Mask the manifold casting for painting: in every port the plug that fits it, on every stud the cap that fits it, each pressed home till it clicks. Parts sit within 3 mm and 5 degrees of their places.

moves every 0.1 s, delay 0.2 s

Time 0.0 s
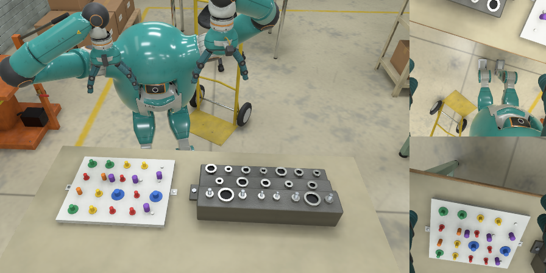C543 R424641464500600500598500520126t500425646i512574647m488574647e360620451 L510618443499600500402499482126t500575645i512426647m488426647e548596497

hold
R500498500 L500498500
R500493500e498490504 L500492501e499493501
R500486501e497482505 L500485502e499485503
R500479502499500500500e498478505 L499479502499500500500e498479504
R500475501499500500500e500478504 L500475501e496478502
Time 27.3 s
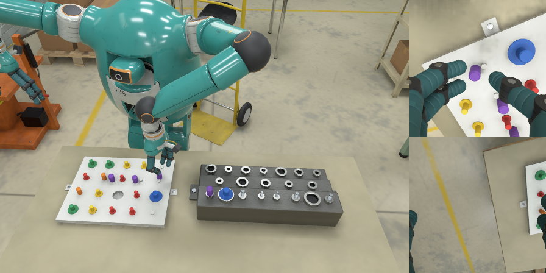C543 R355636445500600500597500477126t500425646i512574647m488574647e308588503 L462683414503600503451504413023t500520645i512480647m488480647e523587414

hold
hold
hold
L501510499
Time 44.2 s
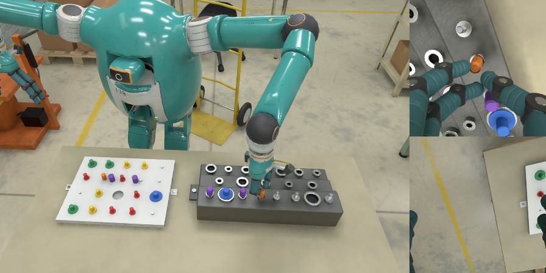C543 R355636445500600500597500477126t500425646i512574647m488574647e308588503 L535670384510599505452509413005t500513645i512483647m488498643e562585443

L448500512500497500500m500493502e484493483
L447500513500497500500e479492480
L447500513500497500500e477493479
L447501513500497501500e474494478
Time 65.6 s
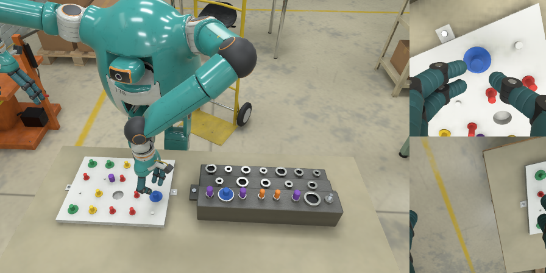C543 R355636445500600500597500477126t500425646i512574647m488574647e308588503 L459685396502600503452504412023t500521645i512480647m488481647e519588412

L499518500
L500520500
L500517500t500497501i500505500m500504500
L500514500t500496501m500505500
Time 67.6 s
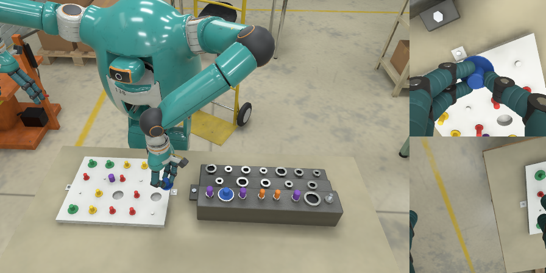C543 R355636445500600500597500477126t500425646i512574647m488574647e308588503 L474674394502600503452503413007t500513645i512489646m488488646e533582420

L547479494
L549485494
L551492494e528501525
L553497494501500499500e526502525
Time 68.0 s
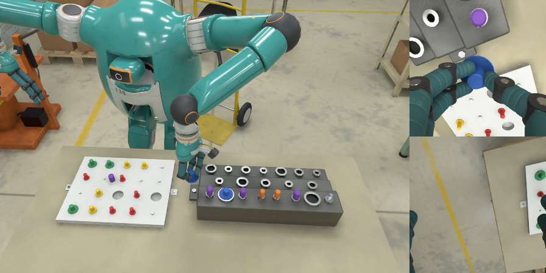C543 R355636445500600500597500477126t500425646i512574647m488574647e308588503 L494665391502600503452503413007t500513645i512489646m488488646e550581432

L552499494e523506523
L552500494e521506523
L552500494
L552500494
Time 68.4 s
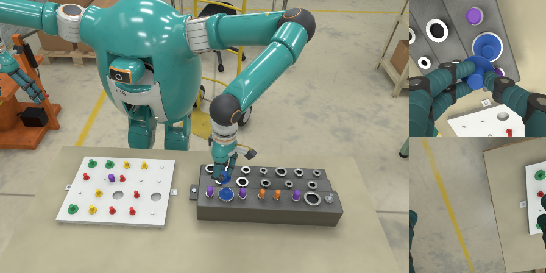C543 R355636445500600500597500477126t500425646i512574647m488574647e308588503 L517664389502600504451504413007t500513645i512489646m488488646e560583442

L552501494
L553500494
L552499494
L553500494
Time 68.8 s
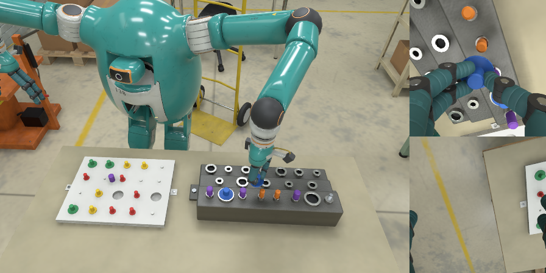C543 R355636445500600500597500477126t500425646i512574647m488574647e308588503 L540664385502600503451504413007t500513645i512489646m488488646e567586450

L551500494
L551500495
L544502495
L534504496
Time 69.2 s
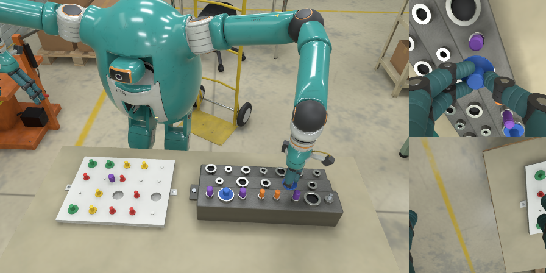C543 R355636445500600500597500477126t500425646i512574647m488574647e308588503 L563664383502600503452504413007t500513645i512489646m488488646e569588453

L519503497
L506501499
hold
hold
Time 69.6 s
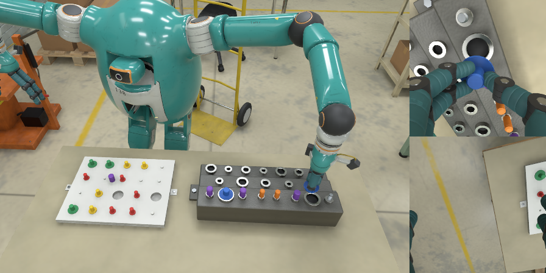C543 R355636445500600500597500477126t500425646i512574647m488574647e308588503 L573665381502600503451504413007t500513645i512489646m488488646e569589452

L506511497e496500492
L511522495e494502487
L508521496
L503515499
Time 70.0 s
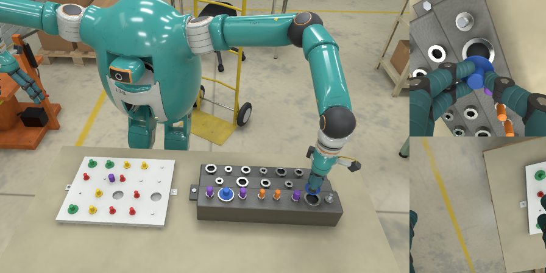C543 R355636445500600500597500477126t500425646i512574647m488574647e308588503 L575670380502600503452504413007t500513645i512489646m488488646e567589449

L500510500
L500508500
L500508501
L500508501
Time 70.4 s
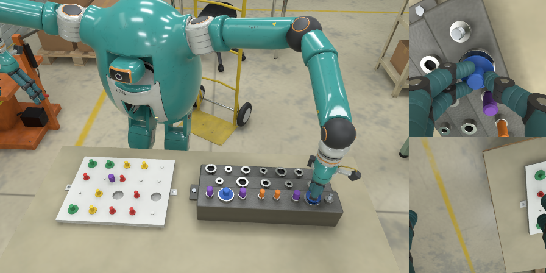C543 R355636445500600500597500477126t500425646i512574647m488574647e308588503 L576675380502600503452504413007t500513645i512489646m488488646e566590447

L500508500
L500507500
L500507500
hold
